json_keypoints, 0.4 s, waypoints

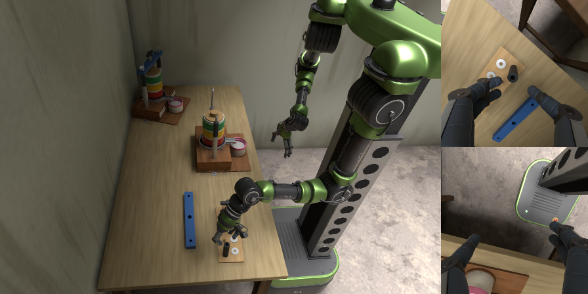R 121 -250 75, 0 0 -100, -38 93 0, 115, tips 0 -67 145, 12 65 147, -12 65 147. L 476 303 141, 0 -1 -100, 84 54 -1, 42, tips 0 30 146, 12 -29 147, -12 -29 146. Base. Camera 612 874 1135, -11 -73 -68, -99 10 6
{"right": {"points": [120.5, -250.4, 194.8, 146.0, -312.5, 74.8, 95.2, -187.8, 74.9], "thumb": [0.0, -66.7, 145.2], "index": [11.5, 65.0, 146.7], "middle": [-11.5, 65.0, 146.7]}, "left": {"points": [476.0, 303.9, 260.6, 501.7, 319.5, 140.4, 449.5, 286.3, 140.8], "thumb": [0.0, 30.3, 145.6], "index": [11.5, -28.6, 146.6], "middle": [-11.5, -28.9, 146.3]}, "base": [0.0, 0.0, 0.000]}

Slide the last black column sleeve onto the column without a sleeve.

{"right": {"points": [120.2, -250.6, 194.4, 145.8, -313.0, 74.3, 94.8, -187.7, 74.6], "thumb": [0.0, -66.6, 145.3], "index": [11.5, 65.3, 146.7], "middle": [-11.5, 65.3, 146.6]}, "left": {"points": [471.3, 302.6, 205.3, 497.5, 319.2, 85.3, 445.3, 285.8, 85.3], "thumb": [0.0, 30.8, 145.6], "index": [11.5, -28.7, 146.5], "middle": [-11.5, -29.0, 146.3]}, "base": [-0.1, 0.2, 0.000]}
